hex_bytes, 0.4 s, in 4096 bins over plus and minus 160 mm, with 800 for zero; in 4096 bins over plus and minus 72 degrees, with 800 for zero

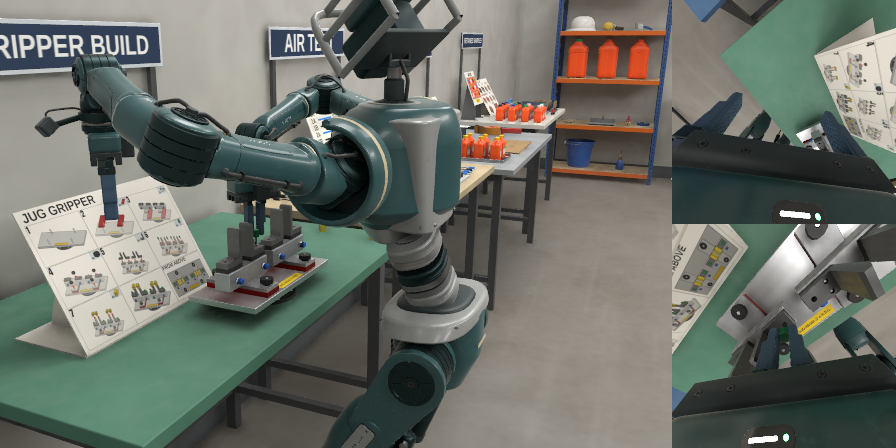R -182 415 1432, 0 100 0, 82 0 58, 14. L -373 263 1063, 0 100 0, -34 0 94, 110. Base. Camera 578, 0 27 96, 100 0 0

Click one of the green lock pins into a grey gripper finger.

80180686A800800800FFF800800800800800800000800800800
